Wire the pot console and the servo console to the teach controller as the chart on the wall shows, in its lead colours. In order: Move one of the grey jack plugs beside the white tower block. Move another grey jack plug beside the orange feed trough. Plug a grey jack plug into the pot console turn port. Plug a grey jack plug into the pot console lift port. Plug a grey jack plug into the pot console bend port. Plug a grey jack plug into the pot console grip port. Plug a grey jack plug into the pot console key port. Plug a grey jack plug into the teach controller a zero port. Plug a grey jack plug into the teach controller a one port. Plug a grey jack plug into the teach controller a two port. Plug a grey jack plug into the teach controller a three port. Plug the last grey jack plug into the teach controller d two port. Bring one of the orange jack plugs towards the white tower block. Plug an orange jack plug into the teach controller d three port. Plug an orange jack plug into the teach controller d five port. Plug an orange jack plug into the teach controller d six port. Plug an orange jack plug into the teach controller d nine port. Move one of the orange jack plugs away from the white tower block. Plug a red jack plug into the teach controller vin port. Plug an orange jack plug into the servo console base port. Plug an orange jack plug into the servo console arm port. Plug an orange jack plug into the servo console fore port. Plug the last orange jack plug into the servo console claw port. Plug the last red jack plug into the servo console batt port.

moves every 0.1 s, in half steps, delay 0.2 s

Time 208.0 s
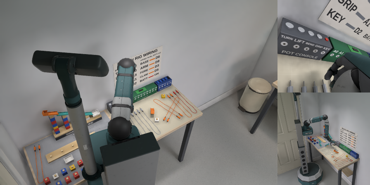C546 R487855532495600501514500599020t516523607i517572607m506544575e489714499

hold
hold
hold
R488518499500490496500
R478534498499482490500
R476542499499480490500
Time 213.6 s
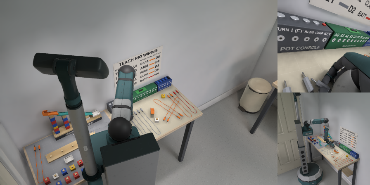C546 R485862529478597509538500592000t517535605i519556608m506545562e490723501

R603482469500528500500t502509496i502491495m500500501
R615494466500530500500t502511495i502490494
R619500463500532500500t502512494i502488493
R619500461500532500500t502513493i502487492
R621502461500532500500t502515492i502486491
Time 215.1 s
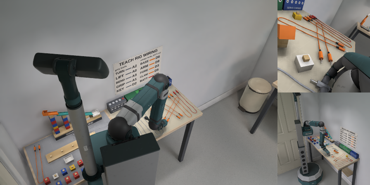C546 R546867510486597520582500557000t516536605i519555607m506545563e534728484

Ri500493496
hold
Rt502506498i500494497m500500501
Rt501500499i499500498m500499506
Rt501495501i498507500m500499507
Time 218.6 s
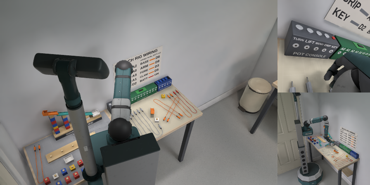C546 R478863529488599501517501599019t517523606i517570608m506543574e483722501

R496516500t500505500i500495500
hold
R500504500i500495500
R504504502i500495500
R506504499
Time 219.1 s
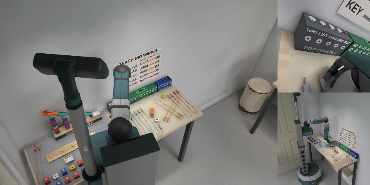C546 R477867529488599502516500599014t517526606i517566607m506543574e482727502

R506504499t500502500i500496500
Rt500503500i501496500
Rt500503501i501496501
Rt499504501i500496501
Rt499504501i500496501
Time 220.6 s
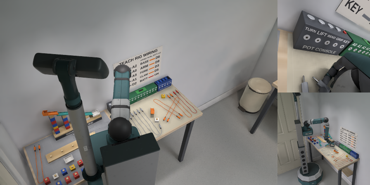C546 R478867529488599502516500599000t517535605i519555607m507544569e483727502

Rm500500497
hold
R500496500m500501498
R502490500
R504472502
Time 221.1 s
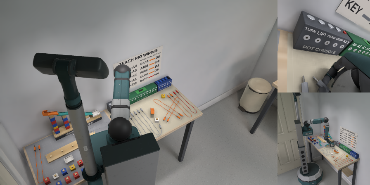C546 R478867529488599502516500599000t518535606i519556608m507544565e483727502

R511454507500502500500
R535456522500510500500
R561468540500516500500
R580482552500518500500
R586492555500518500500
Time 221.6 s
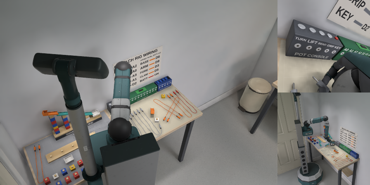C546 R485858534488599503522500597000t518535606i519556608m507545564e488718500

R591498557500518500500
R591500557500518500500t501507496i501492495m500501499
R593502557500516500500t501509496i502490495
R590506555500516500500t501510495i502489494
R584520549500514500500t502512494i503488493
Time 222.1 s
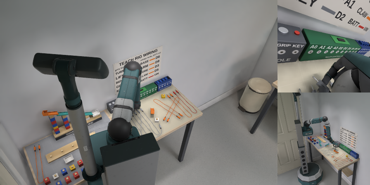C546 R507857549488599504538501593001t518535606i519556607m507545563e501720498

R571534543500510498500t502513493i502487491
R545542525502506498500t503514492i501486490
R521542512i503486491
R506528501t503514493
Rt503510496i502490494
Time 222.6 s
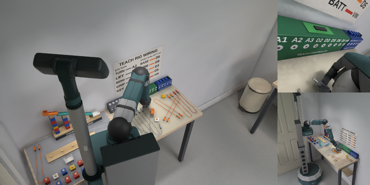C546 R521865558489599505545500589000t517535605i520555607m507546563e508731498

R502500500500500500500t502506498i501493497m500500499
Rt502505498i501494497
hold
Rt501504498i501495497
Rt500502499i500498499
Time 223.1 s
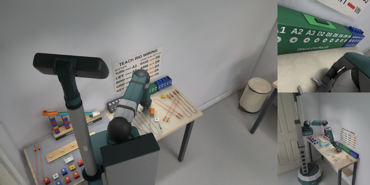C546 R522867558489599505545500589001t518535606i519555608m507546562e509732499

Rt500499500i500501500
Rt500496501i500503500
Rt500494501i500504499
Rt500492501i499510500m500499505
Rt500492501i499508500m500499506
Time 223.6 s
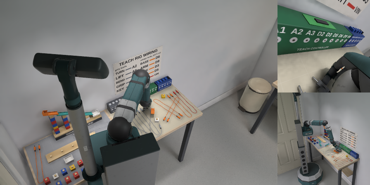C546 R522867558489599505545500589005t518532607i519558608m507545562e509732499

Rt499494500i499505500m500498508
R500496500m500499507
R498472498t499498499m500500506
R493444493500498500500t500504500i500499500
R473428473500494498500t500504499i500497499
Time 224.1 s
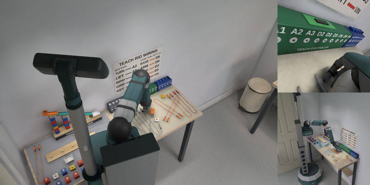C546 R522865558489599505545500589016t517523607i517566608m507543572e508730498

R451428453500488496500t500504500i500498500
R431450435497482494500t500502500
R417474422495478494500t501503499i501496499m500500499
R411492417495474492500t501503500i500499500m500500501
R411498417497472492500t500503499i500496499m500500499
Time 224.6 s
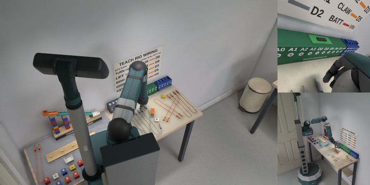C546 R511850547492600504536499593011t517528606i518564608m507544574e502712496

R411504417497470492500t500502501i500500501m500500501
R411512419497470492500t500502499i500498499m499500500
R420532426497474494500t500501501i500501501
R433552439498478496500t500502499i500498499
R458562464500486498500t500500501i500501501
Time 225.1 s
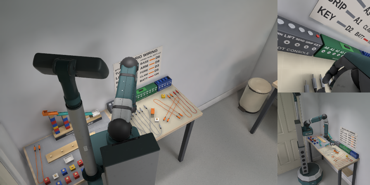C546 R487853524499600500509500600005t518532606i518561607m506544574e489712498

R480562484500494500500
R492550497
R496534500
R498518500
Rt500505500i500495500
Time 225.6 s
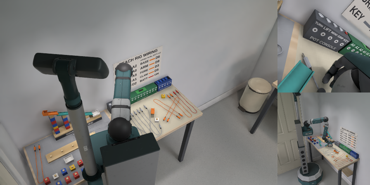C546 R482866519500600500503500600005t518532607i518562608m506544574e485726502

hold
hold
Ri500495500
R502500498
Rt500501500i501495500
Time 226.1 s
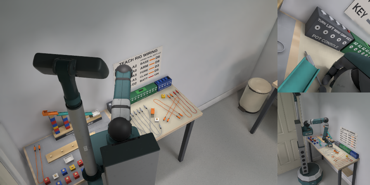C546 R481867519500600500503500600000t518537607i518558608m506544574e485727502

Rt500502500i501495500
Rt500502500m500500501
Rt500504500i500496500
Rt500505500i500495499
R502502498
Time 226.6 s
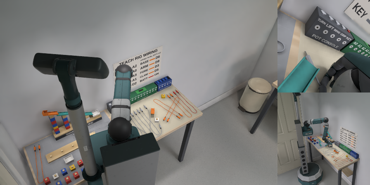C546 R482867519500600500503500600000t518538607i519552608m506543574e485726502

R517502494500504500500t501504497i501496497
R533502490500510500500t501510493i502490493m500500497
R541502490500512500500t503516489i504485489
R539500490500512500500t502517488i503484488
R525500493t502511493i502491493
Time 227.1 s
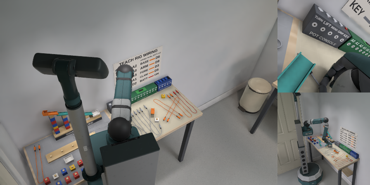C546 R486867517500600500507500600000t518540607i520551608m506543573e489727501

Rt501500498i500504498m500500502
Rt500491500i498513500
Rt500489501i498514500m500500502
Rt500489502m500500501
Rt500495500i500504500m500500501
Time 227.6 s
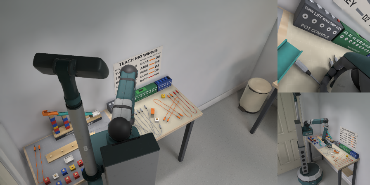C546 R490867516500600500511500599000t518536606i518558607m506543573e492727501

hold
R500496500t500500499i500499500
R500476500
R500454500
R500442500
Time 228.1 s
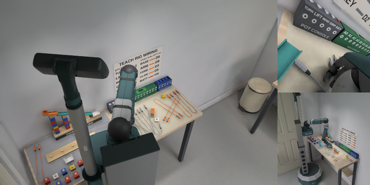C546 R490866516500600500511500599010t518529606i518565608m506543574e492725501

R500444498
R500466498
R500488500
hold
hold
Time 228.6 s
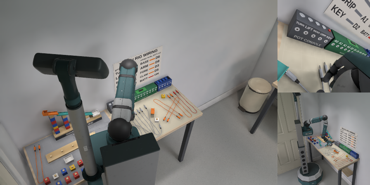C546 R490854516500600500511500599010t518529606i518565608m506543574e492714498

R496500502501510508500
R490502505504520516500
R485502508506526521500
R483502510507528525500
R483502508507528523500
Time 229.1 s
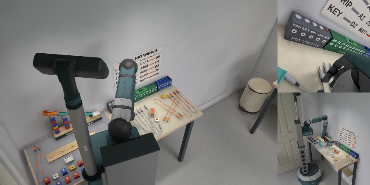C546 R488854517493600502520499598010t518529606i518565608m506543574e491715498

R487502507504524520500
R492502503503514512500
hold
hold
hold
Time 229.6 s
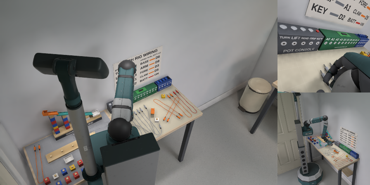C546 R485855519477597509539500592010t518529606i518565608m506543574e490717499

R492508501497488494500
R482516500497478486500
R476524499496468480500
R472526497496462478500
R470528497496462478500
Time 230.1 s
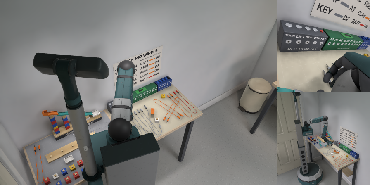C546 R482857519483598506529500596010t518529606i518565608m506543574e487719500

R472528497498464480500
R480530498499474486500
R488530497499484492500
R494522501
R498512500t500505500i501495500
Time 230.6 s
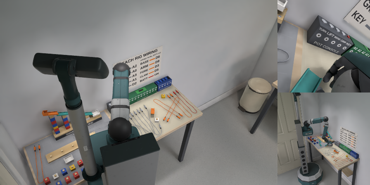C546 R477865518499600500500500600010t518529606i518565608m506543574e481725502

R500504500500500500500
hold
R504504500i500496500
R506504499i500496500
R504502498498502500500t500501500i500496501
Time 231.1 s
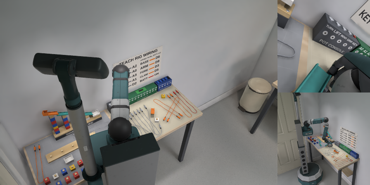C546 R477867518500600500498500600003t518534606i519561607m506543574e481727502

R502502498t500500499i500499500
R502504498t501506496i501494496m500500498
R502504498t501512493i502489493m500500497
R502502498500500500500t502514493i503488493m500500497
Rt501514494i502487494m500500497
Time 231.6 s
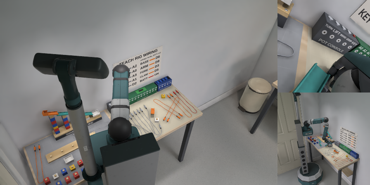C546 R477867518500600500498500600000t518535605i519557606m506543573e481727502

Rm500500497
R500498500m500500497
Rt502513493m500500497
Rt503513493i500487492m500500497
R500498500
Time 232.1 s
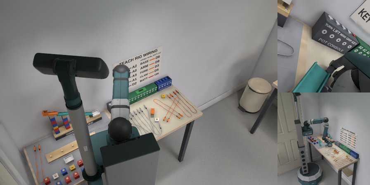C546 R477867518500600500498500600000t516537605i522556607m506543568e481727502

R500490500t504513493m500500497
R500466500500502500500
R500446502496506504500
R500446502487518511500m500501498
R498458502478530518500
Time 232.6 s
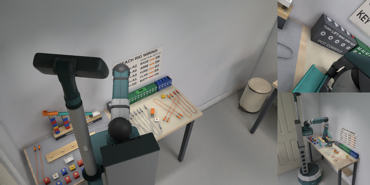C546 R477862518499600500499500600000t517537605i519556607m506543564e481720500

R496476502474538523500
R496488502472542523500
R498494504472542521500
R498494504474542517500
R498494502473544515500
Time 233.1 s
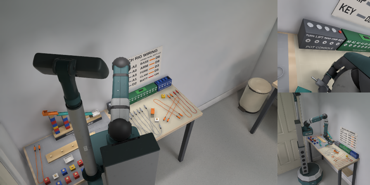C546 R475854518477596482530525592000t518537605i519556607m506544563e482709497

R496494502473544515500
R496496500473544511500
R496498500473544509500
R493500507473544507500
R488504515474540505500
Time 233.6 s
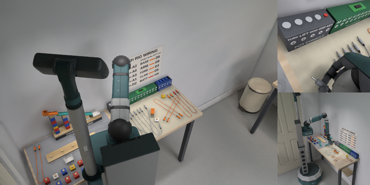C546 R474853518458587474556548568000t518537605i519556607m506544563e482707496

R479514528480526502500
R474520535488510501500
R482514524496502500500
hold
R500500502
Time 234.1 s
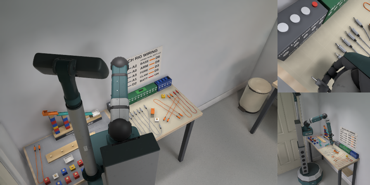C546 R468856524449581471568559543000t518537605i519556607m506544563e479712498

hold
hold
hold
R490504517
R478510535502500500500
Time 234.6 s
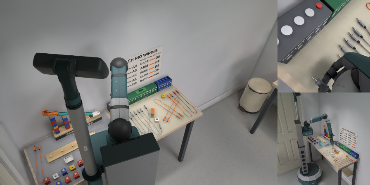C546 R468856524449581471568559544000t518537605i519556607m506544563e479712498

R471514545
R472512543502500500500
R478506535502498500500
R483502526
R488500519502498500500
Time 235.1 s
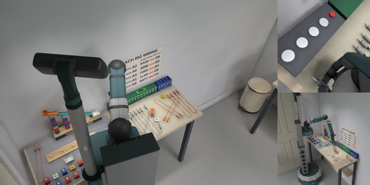C546 R462858534449581471567559545000t518537605i519556607m506544563e475717499

R490498515
R493496511
hold
hold
R500498500t505513494i503486491m500501500
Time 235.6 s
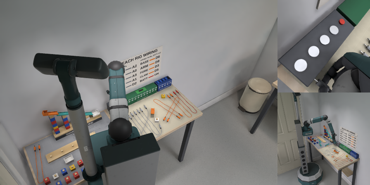C546 R461858536449581471567559545000t517537605i519556607m506544563e474719499

R507498491
R510500485500502500500
R514502480
hold
R504500496
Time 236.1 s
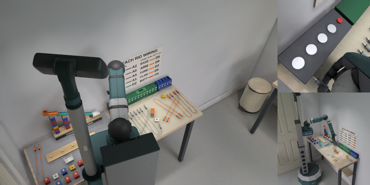C546 R462858534449581472568558545000t520536606i519556607m506545562e475717499

hold
hold
R496496502506496499500
R493492509510492501500
R489492511508492501500
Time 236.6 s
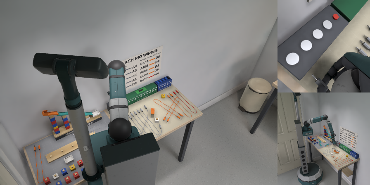C546 R463858533449581472567558545000t520536606i519556607m506545562e475717499

R489496513504496500500
R492498515502498500500
R491498513
R495498509t501513493
hold
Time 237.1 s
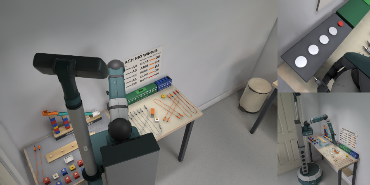C546 R461857536450582474565556551000t520536606i519556607m506545562e474716499

hold
hold
R495498509
R489498513500502500500
R490498515
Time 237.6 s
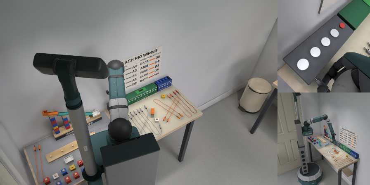C546 R460857537450582474565556551000t519536606i519556607m506545562e474717499

R490498517
R490498517
R490496515
R493496511
hold
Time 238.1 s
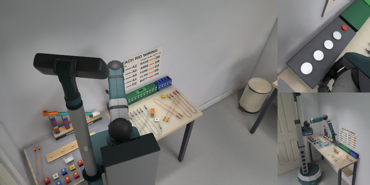C546 R459857539449582474566556550000t518536605i519556607m506545562e473718499

hold
R500498502502500500500
R504500496t501509496i502489493
Rt500503499i501496498
R502496500t499499500i499501500
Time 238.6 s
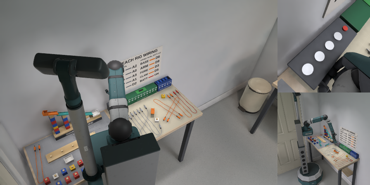C546 R459857539449582475566556550000t519536606i519556607m506545562e473717499

R508486501500502500500t499497501i497502500
R518474500500504500500t499495501i499504500
R533458492500506500500t499492501i498508499m500499505
R547450485502506500500t499495500i498507500m500498507
R563460483512500499500i499504500m500498507
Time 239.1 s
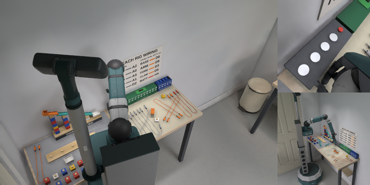C546 R462854539448582476567556549005t518532607i519560608m506545563e476712498

R573476488522490496500m500500506
R576490494531480493500m500500505
R572496496535474486500
R570500497536472482500
R570504497536474478500t500499500i500501500
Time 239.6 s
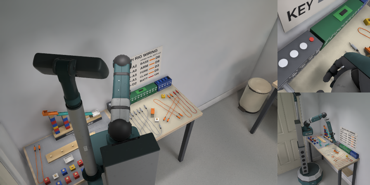C546 R479846536453587488564543563011t518529607i518566608m506543573e487704495

R570514497536476476500
R570526497531478473500
R560536496526484475500
R546538497518492482500
R526526499509496491500
